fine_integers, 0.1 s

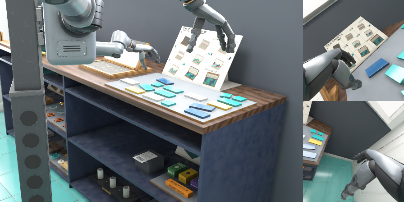R 431 -387 333, 0 -1 -100, 100 0 0, 96, tips 17 -13 122, 29 106 123, 6 107 125, -18 107 121. L 482 392 101, 40 8 -91, -90 -17 -41, 57, tips 17 -10 124, 27 -83 125, 6 -83 125, -13 -40 67. Base. Camera -33 -1364 528, 27 91 -33, 96 -28 3
43094,-38671,33324,22158,22165,-112,9600,1685,-1272,12193,2906,10597,12349,560,10701,12461,-1797,10680,12108,48170,39218,10111,-21534,17798,-3816,5679,1659,-981,12354,2688,-8345,12505,560,-8276,12480,-1309,-4002,6655,0,0,0

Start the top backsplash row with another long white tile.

43102,-38682,33326,22162,22171,-108,9600,1682,-1267,12195,2905,10594,12350,560,10697,12462,-1797,10676,12109,50040,34217,9657,-22222,18038,-3143,5687,1654,-991,12356,2658,-8277,12505,560,-8293,12484,-1324,-4001,6666,-2,3,-2
